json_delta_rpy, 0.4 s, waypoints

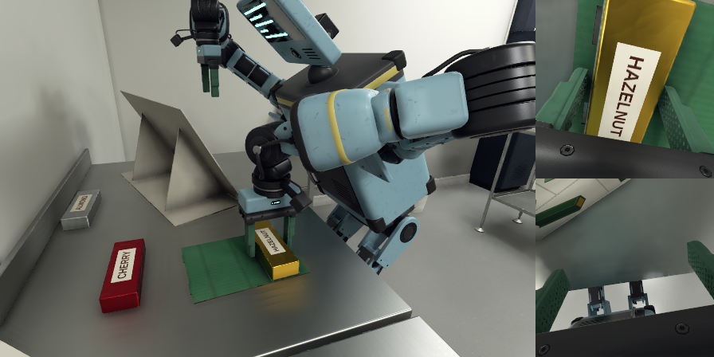R 406 -147 271, 0 0 -100, 0 -100 0, 110. L 400 306 21, 0 -1 -100, 100 0 0, 66. Base. Camera 596 773 371, -35 -86 -38, -93 37 1

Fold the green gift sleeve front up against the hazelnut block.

{"right": {"position": {"x": 21.8, "y": 32.3, "z": -3.3}, "rotation": {"roll": 0.1, "pitch": -4.1, "yaw": 8.3}, "grip": 0.78}, "left": {"position": {"x": 3.0, "y": -1.5, "z": 32.2}, "rotation": {"roll": 0.1, "pitch": 0.1, "yaw": 0.0}, "grip": 0.53}, "base": {"forward": -0.1, "left": 0.1, "turn_left": 0.0}}
